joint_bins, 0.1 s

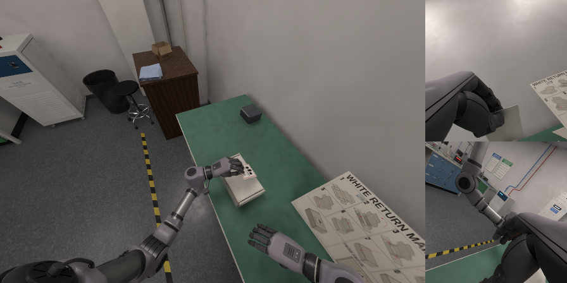R joints -11 29 120 -97 83 113, 291 -130 1023, 3 34 -94, 8 94 34, 74, tips 16 3 125, 25 91 126, 5 92 125, -15 91 122, -37 91 109. L joints 6 -3 77 -76 55 87, 529 31 1026, 42 -78 -45, -42 27 -87, 0, tips 15 -41 123, 21 -53 125, 5 -54 125, -12 -59 121, -29 -51 110. Torso joints 545. Base. Camera 226 32 1649, 52 25 -81, 44 -90 0

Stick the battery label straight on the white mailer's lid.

128 128 128 128 128 128 195 128 128 128 128 128 128 128 128 128 128 128 128 128 128 128 127 129 123 133 130 120 1 128 128 128 128 128 128 128 128 128 128 128 128 128 128 128 128 128 128 128
